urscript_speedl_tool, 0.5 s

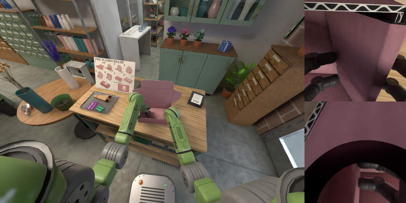R 161 713 482, 18 80 58, -98 10 16, 6, tips 19 -11 128, 18 10 123, -18 10 127, -18 -10 130. L -82 699 491, 6 95 31, -100 4 9, 48, tips 18 31 131, 18 -33 131, -18 -31 131, -18 31 131. Base. Camera 727, 0 76 65, 100 0 0

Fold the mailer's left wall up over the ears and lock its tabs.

speedl(in_tool([0.000, 0.000, -0.001, 0.00, 0.00, 0.00]), a=5) # right
rq_move(255) # right
set_thumb([0.000, 0.000, 0.000]) # right
set_index([0.000, 0.000, 0.000]) # right
set_middle([0.000, 0.000, 0.000]) # right
set_ring([0.000, 0.000, 0.000]) # right
speedl(in_tool([-0.023, 0.028, 0.010, -0.05, -0.55, 0.02]), a=5) # left
rq_move(164) # left
set_thumb([0.000, 0.000, 0.000]) # left
set_index([0.000, 0.004, -0.002]) # left
set_middle([0.000, 0.000, 0.000]) # left
set_ring([0.000, 0.000, 0.000]) # left
set_base([0.000, 0.000, 0.000])
